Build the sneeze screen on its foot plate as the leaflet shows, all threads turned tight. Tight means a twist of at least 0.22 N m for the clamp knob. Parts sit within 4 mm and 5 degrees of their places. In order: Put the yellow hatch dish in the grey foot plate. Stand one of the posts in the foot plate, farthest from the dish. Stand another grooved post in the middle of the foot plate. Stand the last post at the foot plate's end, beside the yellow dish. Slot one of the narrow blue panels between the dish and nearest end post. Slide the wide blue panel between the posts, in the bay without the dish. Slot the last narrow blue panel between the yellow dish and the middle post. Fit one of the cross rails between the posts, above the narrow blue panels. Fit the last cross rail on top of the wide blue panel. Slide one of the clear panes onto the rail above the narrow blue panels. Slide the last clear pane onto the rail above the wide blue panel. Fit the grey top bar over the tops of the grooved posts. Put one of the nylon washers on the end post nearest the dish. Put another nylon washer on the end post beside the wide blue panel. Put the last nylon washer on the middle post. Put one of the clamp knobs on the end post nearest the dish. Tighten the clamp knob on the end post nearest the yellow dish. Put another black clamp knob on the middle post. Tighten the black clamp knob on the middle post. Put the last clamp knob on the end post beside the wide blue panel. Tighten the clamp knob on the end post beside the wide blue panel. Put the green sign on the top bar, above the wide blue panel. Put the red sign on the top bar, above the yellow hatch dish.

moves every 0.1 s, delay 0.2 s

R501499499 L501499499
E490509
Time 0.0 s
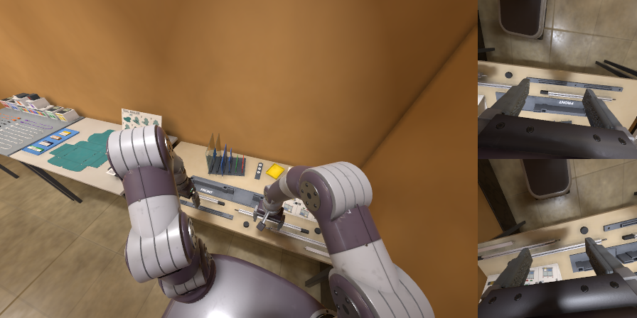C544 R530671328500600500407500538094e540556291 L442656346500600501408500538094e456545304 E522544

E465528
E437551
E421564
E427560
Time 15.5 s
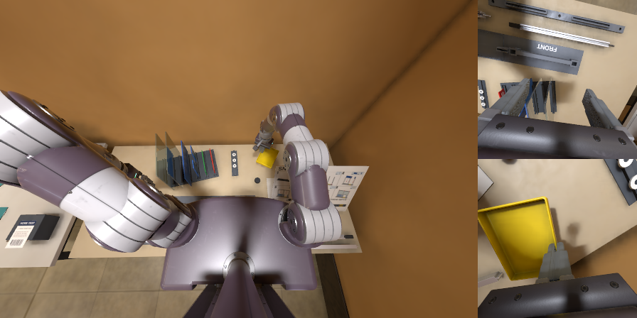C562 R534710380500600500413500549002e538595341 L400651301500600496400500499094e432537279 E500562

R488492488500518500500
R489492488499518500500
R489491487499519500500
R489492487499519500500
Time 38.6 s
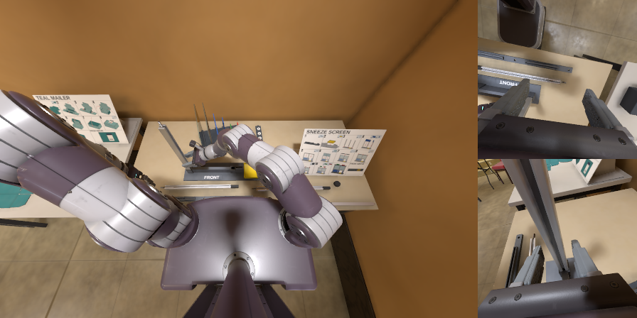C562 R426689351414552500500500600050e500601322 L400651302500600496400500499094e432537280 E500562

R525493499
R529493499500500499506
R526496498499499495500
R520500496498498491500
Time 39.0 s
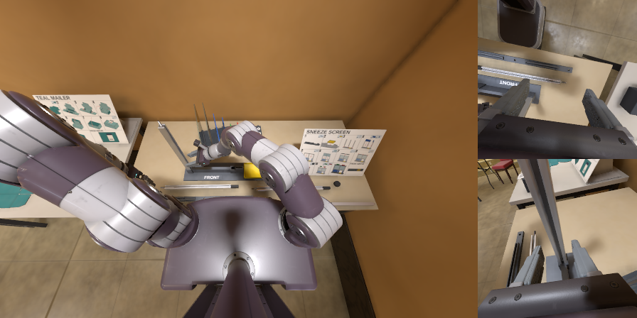C562 R432687351414552500500500600050e504597323 L400651302500600496400500499094e433537280 E500562

R514505495497498487500
R509508493497497484500
R508509491498497482500
R509509491498498482500
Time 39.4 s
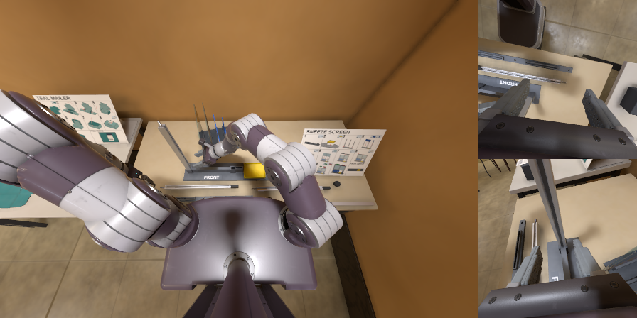C562 R441687349421562497498503600056e506591324 L400651302500600496400500499094e432537280 E500562

R509509489498498482500
R510510488499498482500
R511510487500499482500
R513511486500499482500
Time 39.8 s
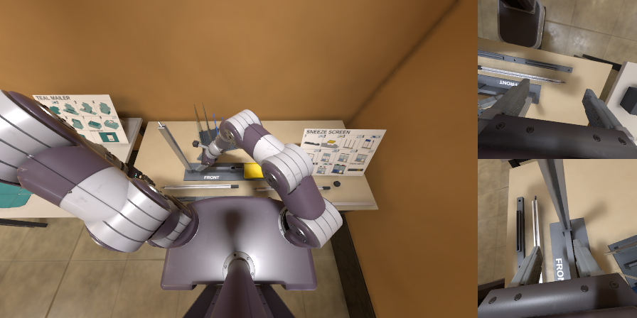C562 R444691346438578492496507600056e502586322 L400651302500600496400500499094e432537280 E500562

R513511484500499482500
R513511483501500482500
R513511483502500483500
R512510483502499484500
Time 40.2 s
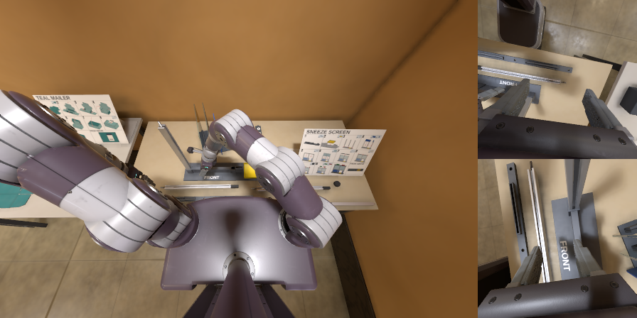C562 R449696341461592491496508600056e495584319 L400651302500600496400500499094e432537280 E500562

R510510484502499484500
R509510484502500483500
R509509485503501483500
R509508486505501484500
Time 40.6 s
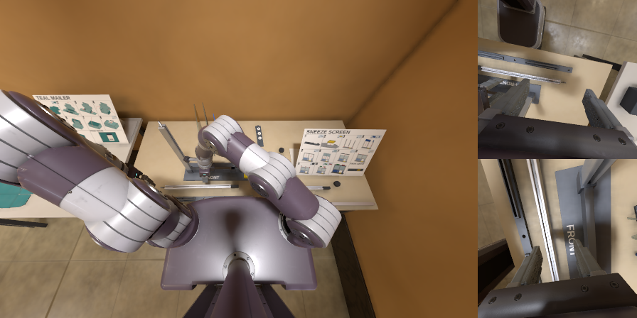C562 R454702333488599493497507600056e488585314 L400651302500600496400500499094e433537280 E500562

R508506489505500486500
R507504491504500489500
hold
R502500498
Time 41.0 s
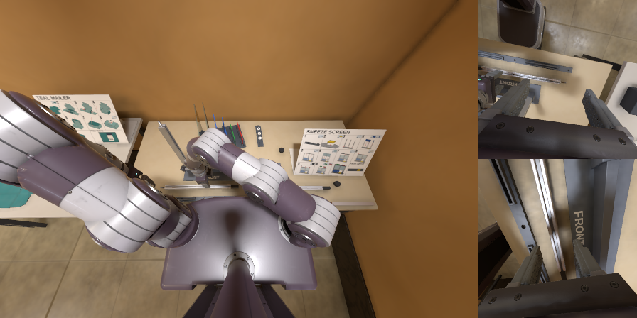C562 R457706327512599499499502600056e481590308 L400651302500600496400500499094e433537280 E500562

hold
hold
R502508500500500499500
R504516500
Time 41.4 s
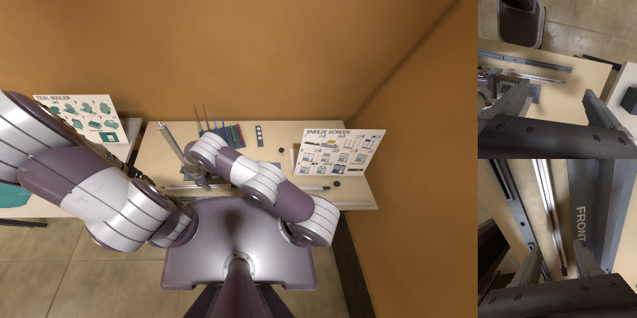C562 R458706326517599500499500600056e480591306 L400651302500600496400500499094e433537280 E500562

R505523500
R506527500
R506526499
R505522499
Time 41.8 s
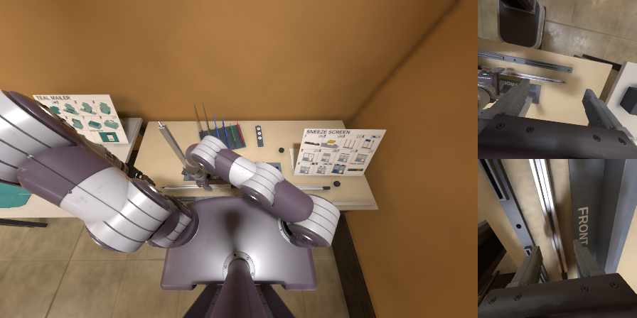C562 R459713326518598500499500600056e480597307 L400651302500600496400500499094e433537280 E500562

R504516500
R503510500
R501504499
hold
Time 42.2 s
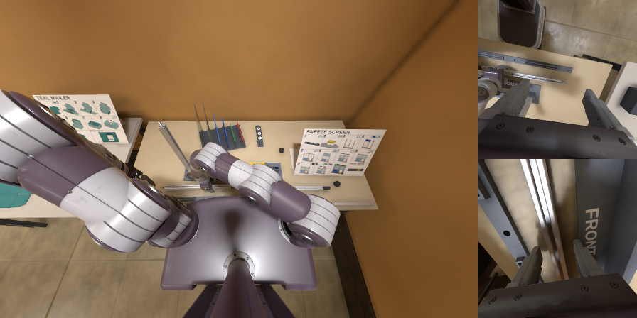C562 R461723326518598500499500600056e480606308 L400651302500600496400500499094e433537280 E500562

hold
R501499500500500500460
R501499500500500500460
R501500499501500500461
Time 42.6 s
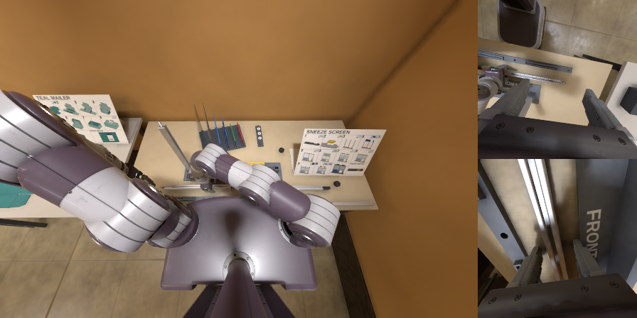C562 R461724326518598500499500600056e480607308 L400651302500600496400500499094e433537280 E500562

hold
R501500499500500500500
hold
hold
